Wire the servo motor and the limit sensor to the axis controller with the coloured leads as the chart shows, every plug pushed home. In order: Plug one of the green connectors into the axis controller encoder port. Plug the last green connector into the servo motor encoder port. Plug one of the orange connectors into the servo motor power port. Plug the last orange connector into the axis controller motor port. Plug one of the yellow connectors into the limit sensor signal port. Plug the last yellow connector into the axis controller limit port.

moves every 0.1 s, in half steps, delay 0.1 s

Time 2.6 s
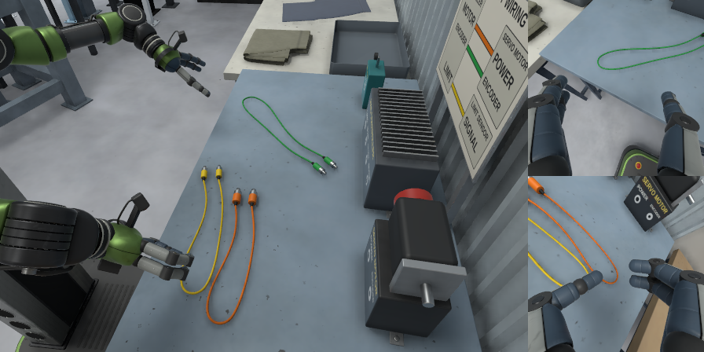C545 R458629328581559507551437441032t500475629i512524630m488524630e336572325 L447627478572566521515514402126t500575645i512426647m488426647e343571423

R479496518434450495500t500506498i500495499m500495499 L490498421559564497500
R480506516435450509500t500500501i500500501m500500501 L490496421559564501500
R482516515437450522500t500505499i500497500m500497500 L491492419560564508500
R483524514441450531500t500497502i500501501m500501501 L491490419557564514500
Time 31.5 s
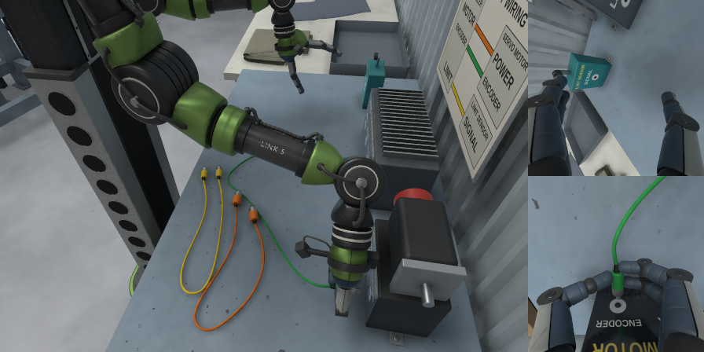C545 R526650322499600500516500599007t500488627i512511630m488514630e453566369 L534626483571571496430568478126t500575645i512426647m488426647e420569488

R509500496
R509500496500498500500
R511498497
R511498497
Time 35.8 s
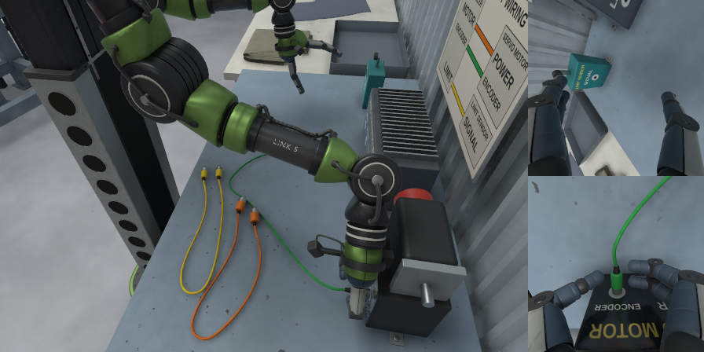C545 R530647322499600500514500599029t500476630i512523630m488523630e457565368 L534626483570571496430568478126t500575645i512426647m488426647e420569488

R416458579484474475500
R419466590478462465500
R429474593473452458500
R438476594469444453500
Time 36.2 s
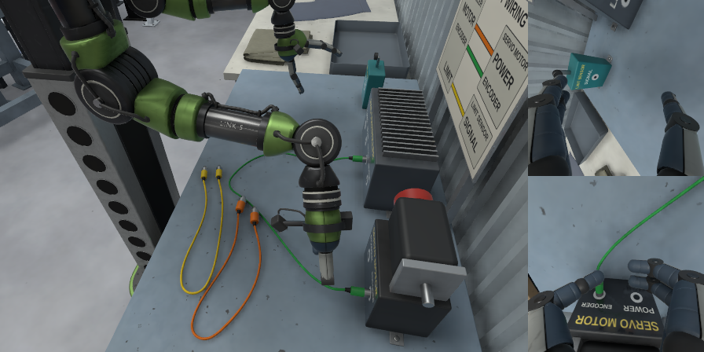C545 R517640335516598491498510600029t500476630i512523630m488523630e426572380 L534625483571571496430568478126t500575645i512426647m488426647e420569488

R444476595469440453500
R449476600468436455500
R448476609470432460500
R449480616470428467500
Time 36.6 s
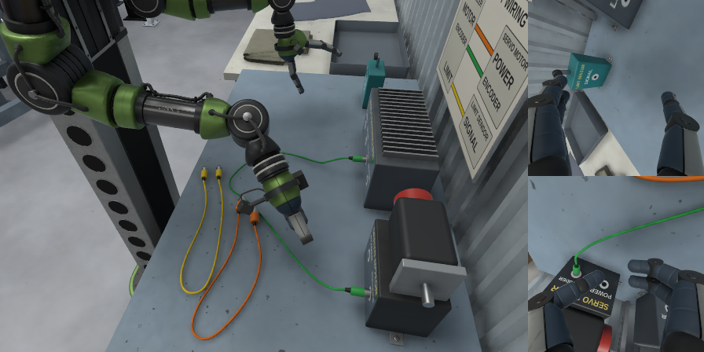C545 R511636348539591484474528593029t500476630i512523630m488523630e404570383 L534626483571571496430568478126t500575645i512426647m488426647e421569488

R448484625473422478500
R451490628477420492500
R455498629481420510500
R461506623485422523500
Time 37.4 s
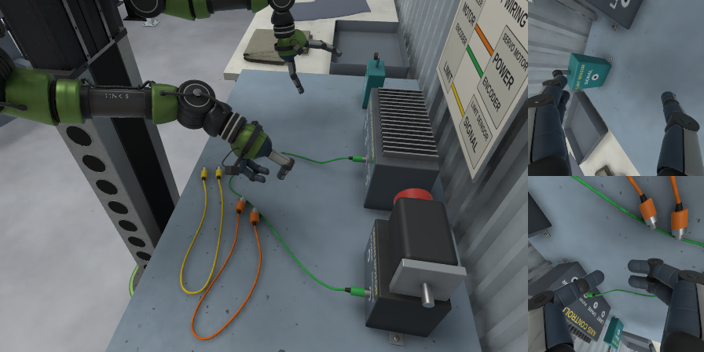C545 R497636386535594502412532536029t500477630i512523630m488523630e384562368 L534625483571571496430568478126t500575645i512426647m488426647e421569488

R480518589488442553500
R482516581490450550500
R483514575492460539500
R483516571494470531500
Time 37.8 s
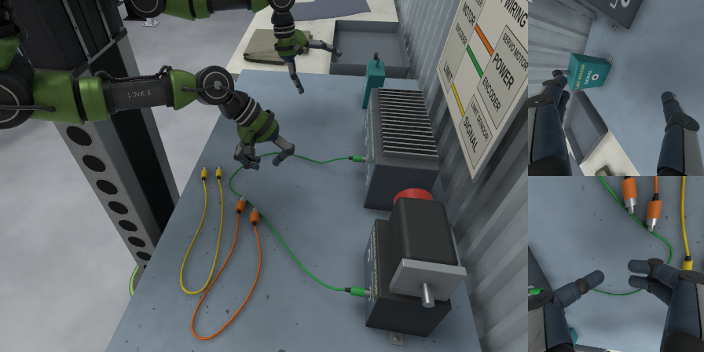C545 R493639399509600501401509509029t500477630i512523630m488523630e393566368 L534626483571571496430568478126t500575645i512426647m488426647e421569488

R485520560
R486522545499490511500
R491516529
R494512515
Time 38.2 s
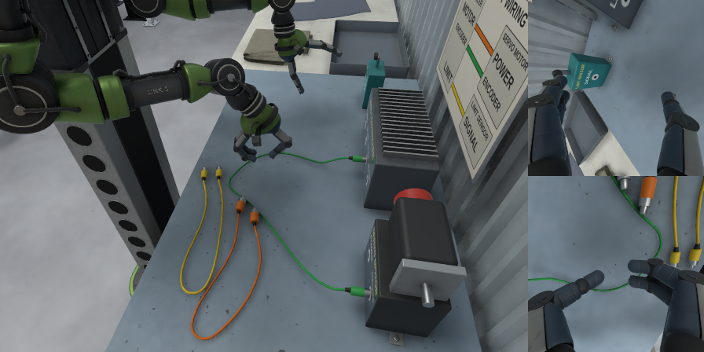C545 R491642407500600500400500501029t500477630i512523630m488523630e399568367 L534626483571571496430568478126t500575645i512426647m488426647e421569488

hold
hold
hold
hold
B500496500
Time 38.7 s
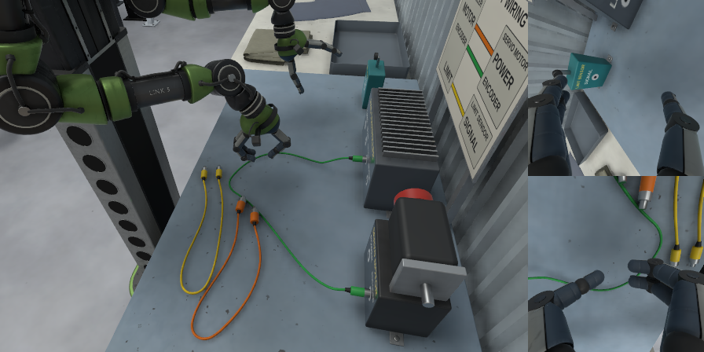C545 R491643408500600500400500501029t500477630i512523630m488523630e400568367 L534626483571571496430568478126t500575645i512426647m488426647e421569488

B500486500
B501471500
B502458501
B503448501
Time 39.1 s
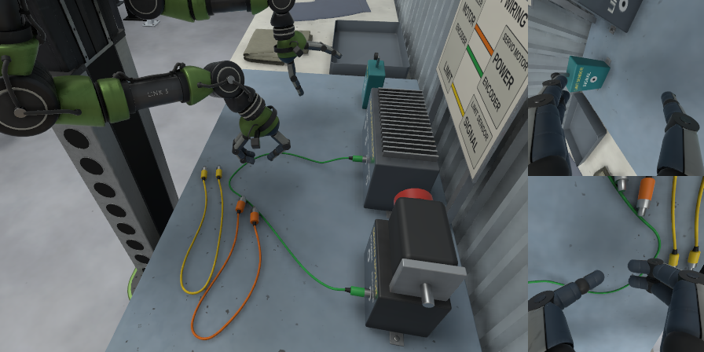C545 R490643402500600499400500501029t500477630i512523630m488523630e398568357 L533626477570571495430568478126t500575645i512426647m488426647e419569478

B502445501
B502447500
B502454500
B502466501
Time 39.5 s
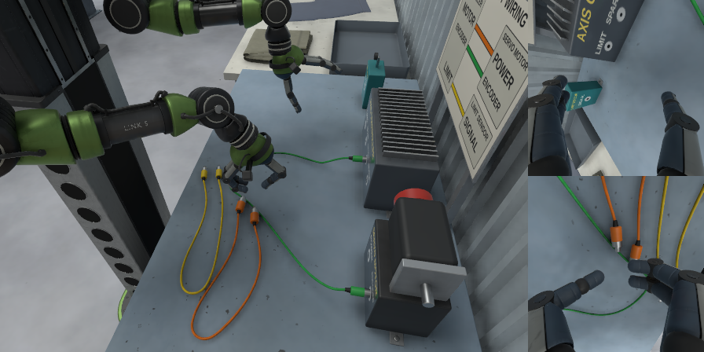C545 R486643377500600501400500501029t500477630i512523630m488523630e395568335 L529625452571571496430568479126t500575645i512426647m488426647e415569456

B501482501
hold
hold
hold
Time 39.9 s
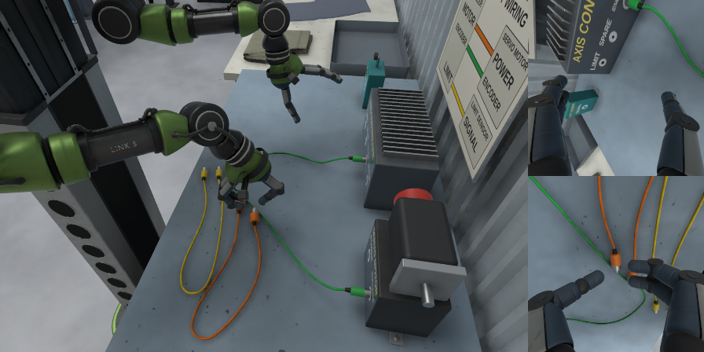C545 R486643371500600500400500500029t500477630i512523630m488523630e395568330 L528625447571571496430568478126t500575645i512426647m488426647e415569451

hold
hold
hold
hold
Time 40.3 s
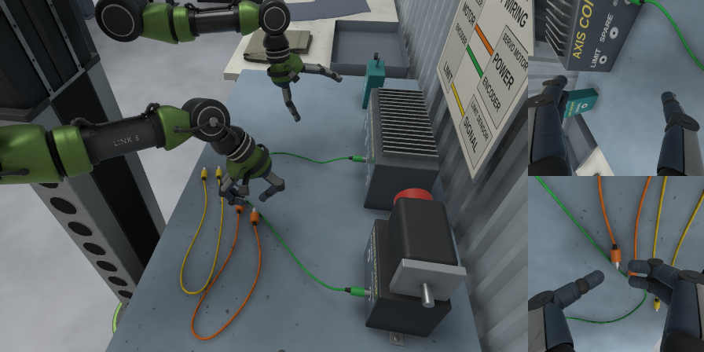C545 R486643372500600500400500500029t500477630i512523630m488523630e395568331 L528626448571571496430568478126t500575645i512426647m488426647e415569452

hold
hold
hold
hold
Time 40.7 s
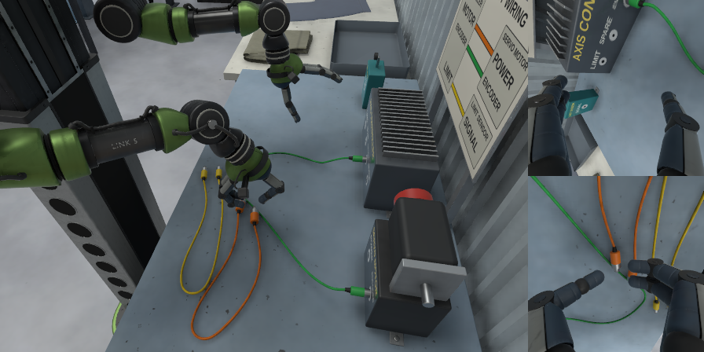C545 R485643372500600500400500500029t500477630i512523630m488523630e394568330 L528626447571571496430568478126t500575645i512426647m488426647e415569452

hold
hold
hold
hold
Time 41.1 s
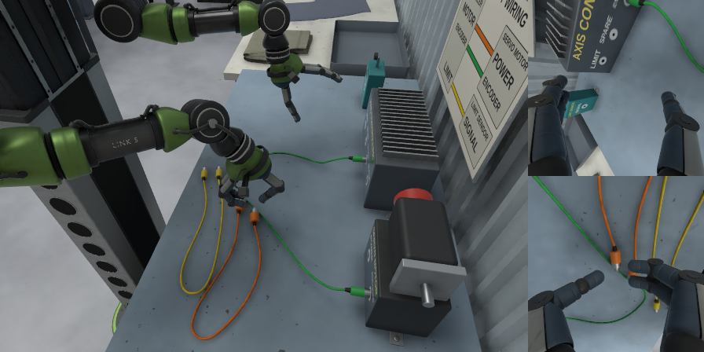C545 R485643372500600500400500500029t500477630i512523630m488523630e395568330 L528626447571571496430568478126t500575645i512426647m488426647e415569452

hold
hold
hold
R498530499
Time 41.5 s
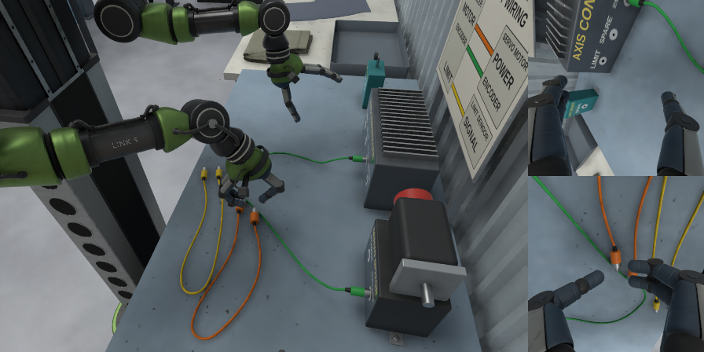C545 R485643372500600500400500500029t500477630i512523630m488523630e395568330 L528626447571571496430568478126t500575645i512426647m488426647e415569452

R497562496
R497584496500498500500
R497588496
R498576499
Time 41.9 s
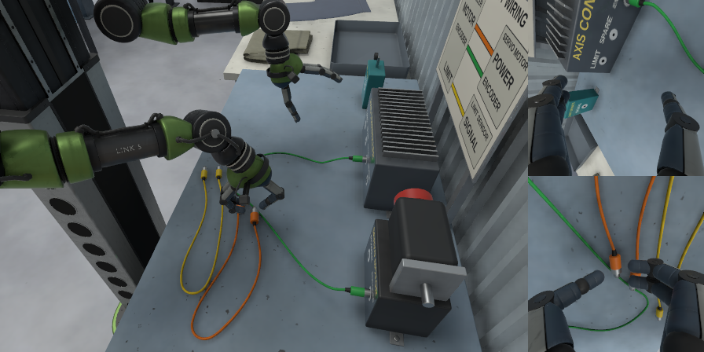C545 R485650371500600500400500500029t500477630i512523630m488523630e396568331 L528626447571571496430568478126t500575645i512426647m488426647e415569452

R498558499
R498536499
hold
hold
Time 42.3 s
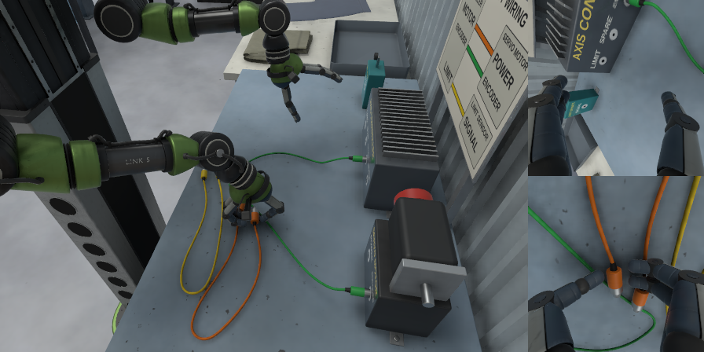C545 R485661371500600500400500499029t500477630i512523630m488523630e399569333 L528626447571571496430568478126t500575645i512426647m488426647e415569452

Rt500504500i500496500m500496500
Rt500505500i500495500m500495500
Rt500505500i500495500m500495500
Rt500505500i500495500m500495500
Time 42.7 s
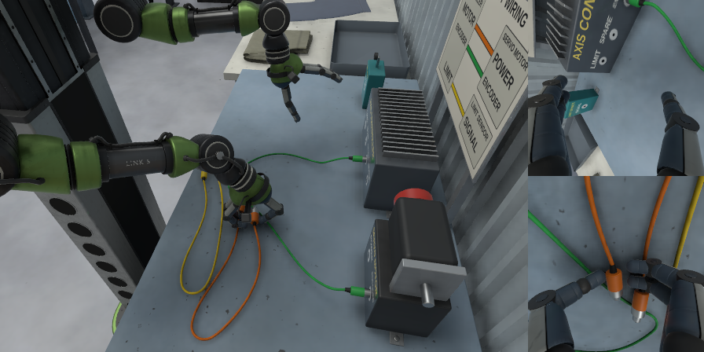C545 R485662371500600500400500499024t500479630i512520630m488520630e399569333 L528626447571571496430568478126t500575645i512426647m488426647e415569452

Rt500505500i500495500m500495500
Rt500503500i500495500m500498500
Rt500499500i500495500m500501500
Ri500495500
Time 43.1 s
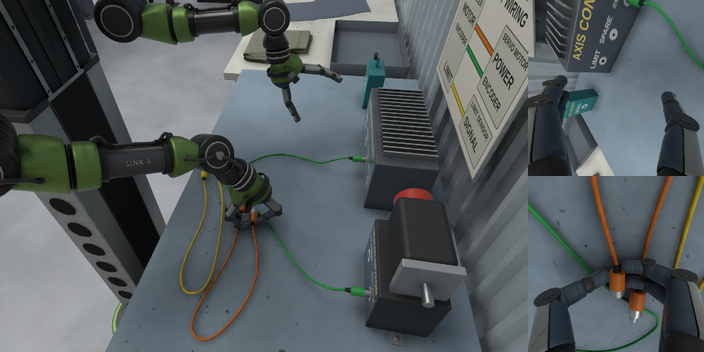C545 R485661371500600500400500499015t500484630i512514631m488517631e399569333 L528626447571571496430568478126t500575645i512426647m488426647e415569452

Rt500504498i500498499m500497499
Rt500511494i500495497m500492497
Rt500514492i500493495m500490495
hold
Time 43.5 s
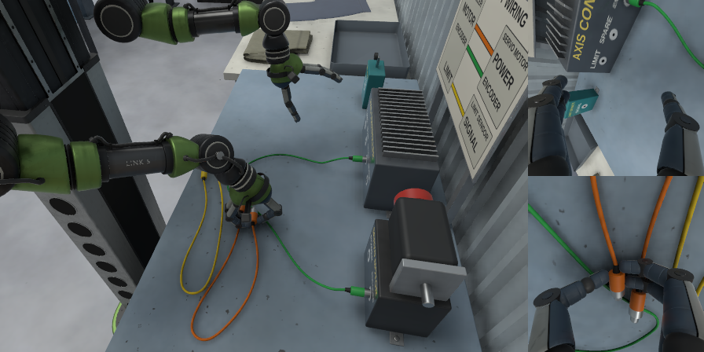C545 R485662371500600500400500499013t500485629i512512631m488517631e399569333 L528626447571571496430568478126t500575645i512426647m488426647e415569452

R499498502m500490496
R499490502m500490496
R499480502
R498462499
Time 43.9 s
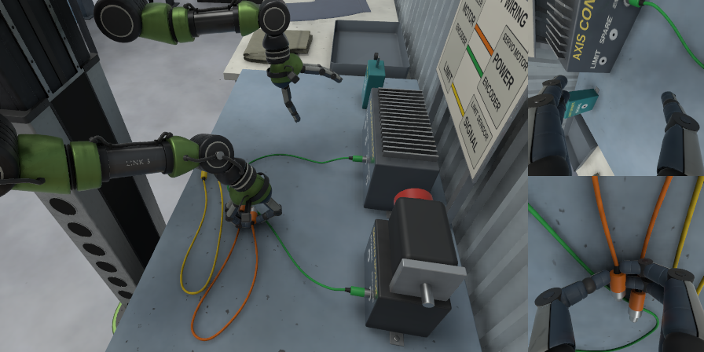C545 R485661371500600500400500499012t500486628i512512630m488517630e399569333 L528626447571571496430568478126t500575645i512426647m488426647e415569452

R498452499
R498458499
hold
hold
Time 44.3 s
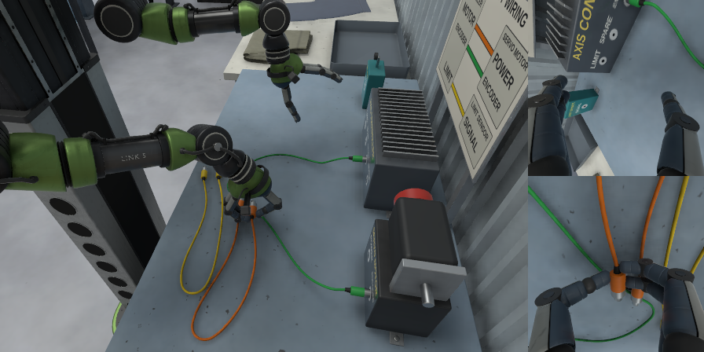C545 R485655371500600500400500499012t500486628i512512630m488517630e397569332 L528626447571571496430568478126t500575645i512426647m488426647e415569452

hold
hold
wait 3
R502498501
hold
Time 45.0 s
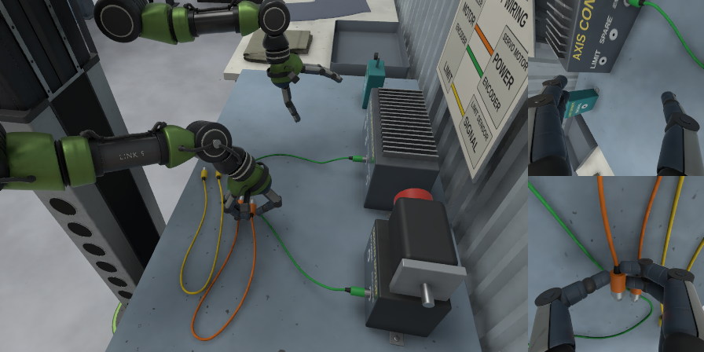C545 R485654371500600500400500499012t500486628i512512630m488517630e397569332 L528626447571571496430568478126t500575645i512426647m488426647e415569452

hold
hold
hold
R507480492502504497500
R515460486503510490500
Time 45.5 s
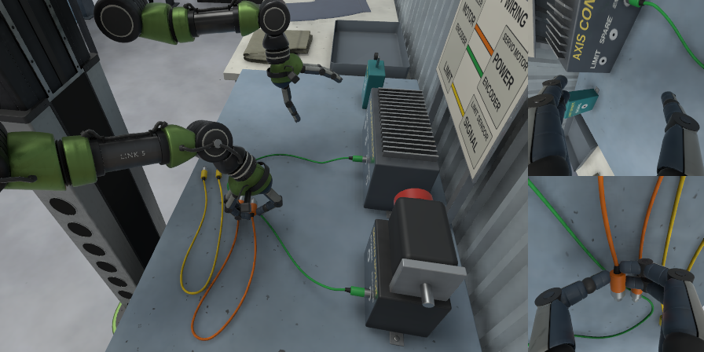C545 R486653371500600500400500500012t500486628i512512630m488517630e397569332 L528626447571571496430568478126t500575645i512426647m488426647e415569452

R521448480509520480500
R521448475514532467500
R521452471520544456500
R523452467524552449500t500512493i500492496
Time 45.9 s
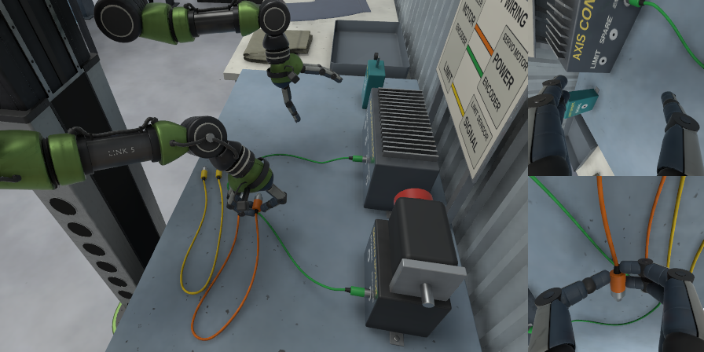C545 R489646368512599504401511512012t500486628i512512630m488517630e393568331 L528626447571571496430568478126t500575645i512426647m488426647e415569452

R529456466528558447500t500513492i500491495m500488495
R533460461529562448500t500515491i500490494m500487494
R540468458533566454500i500489494
R544476454533568461500
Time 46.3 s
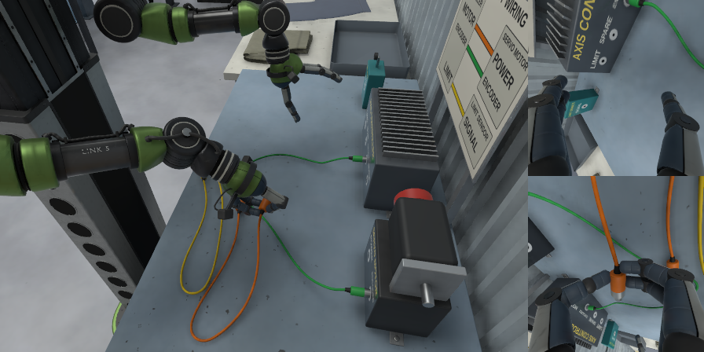C545 R494640362540591510416532544011t500486628i512512630m488517631e386565327 L528625447571571496430568478126t500575645i512426647m488426647e415569452

R552490449535572474500
R555502446535576487500
R561512449532576504500
R560522451529574521500
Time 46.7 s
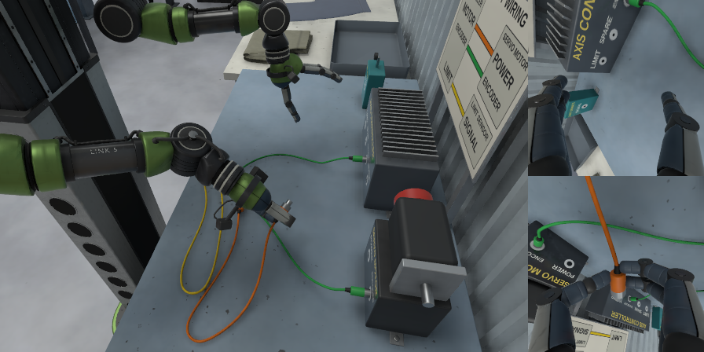C545 R503638354555583508445530578011t500486628i512512630m488517631e388566329 L528625447571571496430568478126t500575645i512426647m488426647e415569452

R560526458526570535500
R557528463525568546500
R556528470521564553500
R555528476518562558500
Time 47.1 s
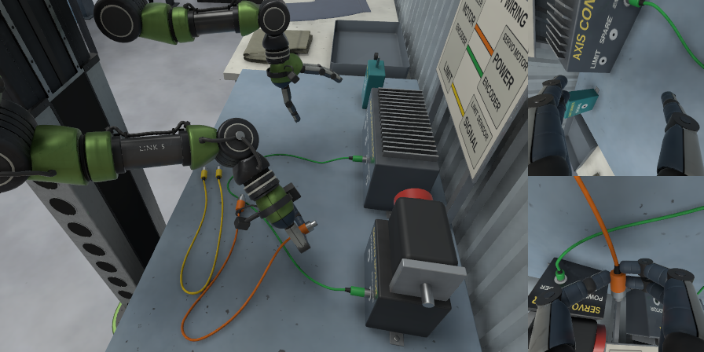C545 R512643347542591501476510596011t500486628i512512630m488517631e402570339 L528626447571571496430568478126t500575645i512426647m488426647e415569452

R553524479513556558500
R554520482509548553500
R555518483505538544500
R556518486502530533500
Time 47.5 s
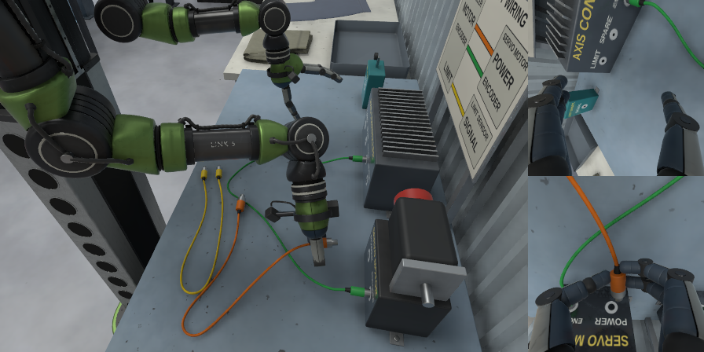C545 R521648344510599500506499600011t500486628i512512630m488517631e434570347 L528626447570571496430568478126t500575645i512426647m488426647e415569452

R552516486502520522500
R544514488
R530508492
R516504495
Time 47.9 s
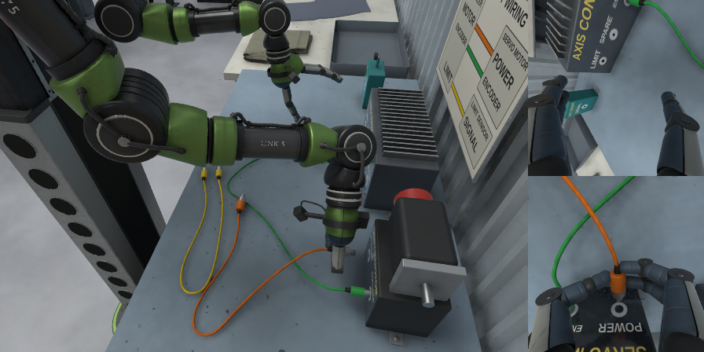C545 R529651342501600500515500599011t500486628i512512630m488517631e450566348 L528626447570571496430568478126t500575645i512426647m488426647e414569452

hold
hold
hold
hold
R502498501
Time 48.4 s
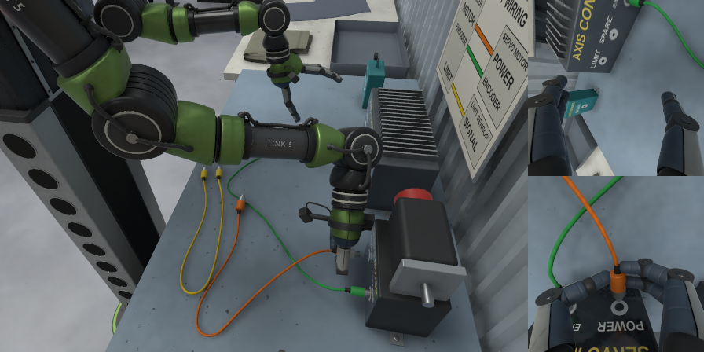C545 R530651341501600500515500599011t500486628i512512630m488517631e451566348 L528626447571571496430568478126t500575645i512426647m488426647e414569452

R505498498498498499500
R508498498
R511498497
R511498497
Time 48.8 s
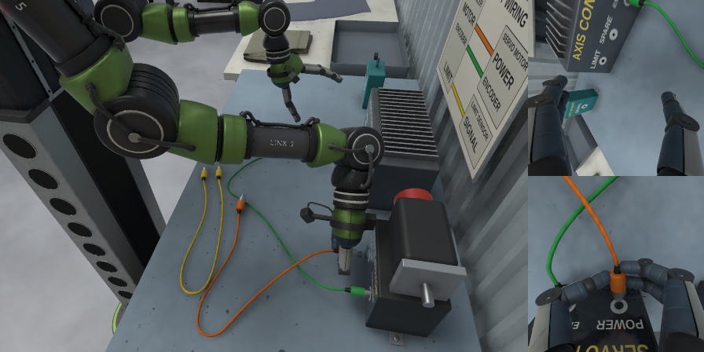C545 R531651341501600500514500599011t500486628i512512630m488517631e452565348 L528626447571571496430568478126t500575645i512426647m488426647e414569452

R511498497
R511498497
R513498498
R513498498
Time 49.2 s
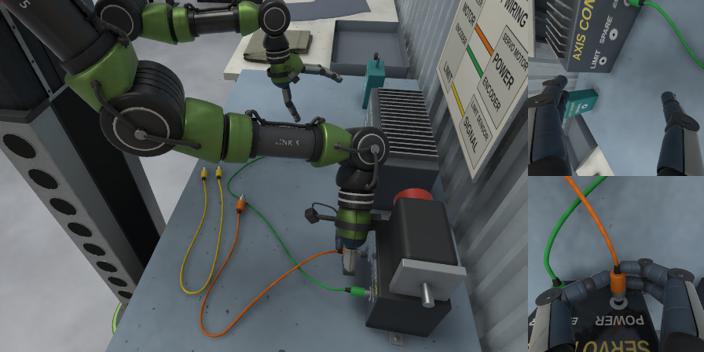C545 R533651341501600499514500599011t500486628i512512630m488517631e454565348 L528626447571571496430568478126t500575645i512426647m488426647e414569452

R513498498
R512498495
R512498495
R514498496
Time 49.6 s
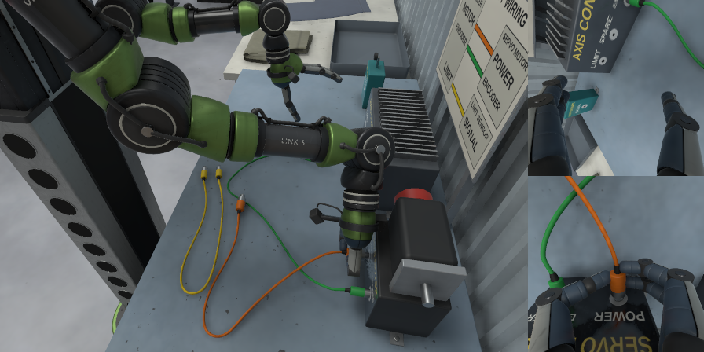C545 R535651341501600499514500599011t500486628i512512630m488517631e456564348 L528626447571571496430568478126t500575645i512426647m488426647e414569452

R516498495
R518498496
R521496496
R523496497
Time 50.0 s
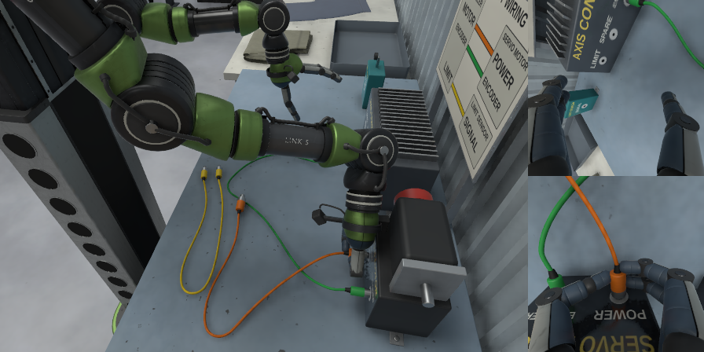C545 R536651340501600499514501599011t500487628i512512630m488517631e459562349 L528625447571571496430568478126t500575645i512426647m488426647e415569452

R525496496
R524498495501500498500
R526496494
R500500500500500500500
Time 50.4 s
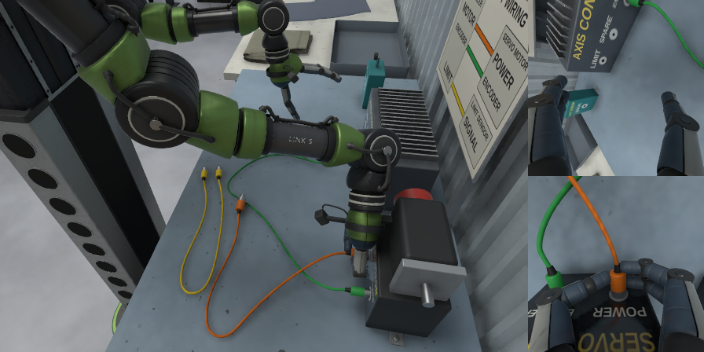C545 R537651340501600499514500599011t500487628i512513630m488517631e461561349 L527625447571571496430568478126t500575645i512426647m488426647e415569452

R500498500500500500500
R500500500500500500500
hold
hold
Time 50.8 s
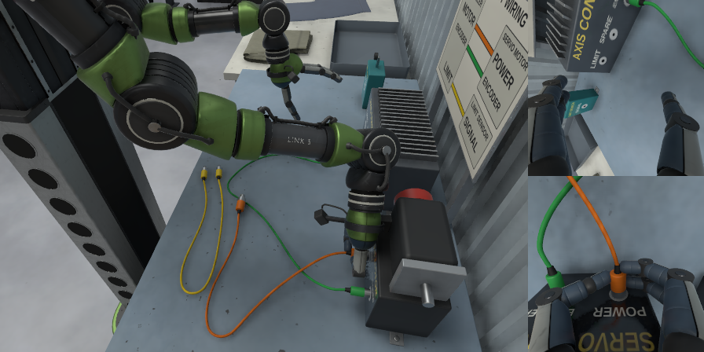C545 R537651340501600499514501599011t500487628i512512630m488517631e459562349 L528626447570571496430568478126t500575645i512426647m488426647e415569452

hold
R497496501501500498500
R495498502
R493498501
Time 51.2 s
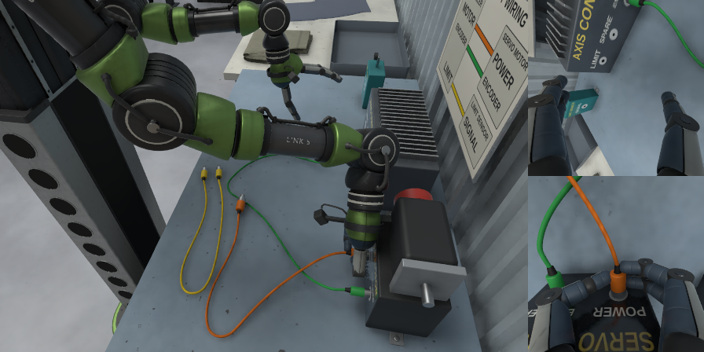C545 R536651340502600499514500599011t500487628i512512630m488517631e458563348 L528626447571571496430568478126t500575645i512426647m488426647e415569452

hold
hold
hold
hold
R495498502
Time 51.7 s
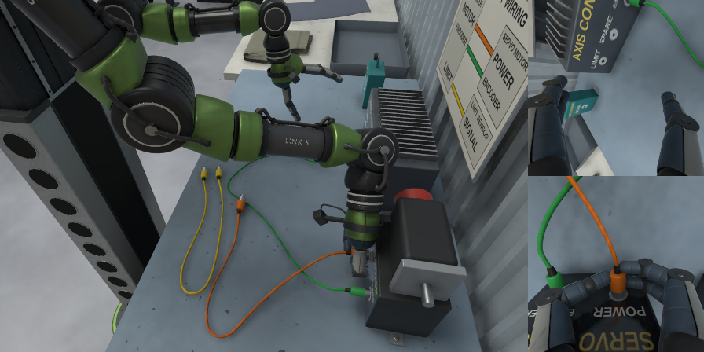C545 R536651340502600500514500599011t500487628i512512630m488517631e458563348 L528626447571571496430568478126t500575645i512426647m488426647e414568452

hold
hold
hold
hold
hold
hold
hold
R497498501
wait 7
Rt500514491
Rt500512492i500491495m500489494
Rt500502497i500500498m500497497
Rt500491501i500509500m500505499
